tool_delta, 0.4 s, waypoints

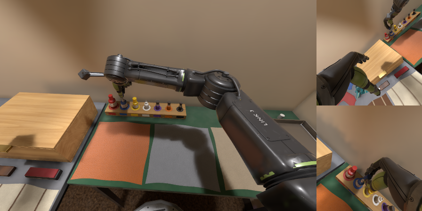R -170 373 454, -8 99 8, -18 -9 98, 8, tips 15 34 124, 23 57 125, 5 58 125, -10 43 56, -22 42 51. L -485 182 151, 0 100 -1, -21 -1 -98, 96, tips 15 12 123, 21 -106 124, 4 -106 125, -13 -107 122, -28 -104 102. Base. Head -8 45. Camera 494, 0 71 71, 100 0 0

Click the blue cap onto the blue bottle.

R500498508498490499492t500518493i498488495m500488494r500499500l500500500 B500500500 E500500
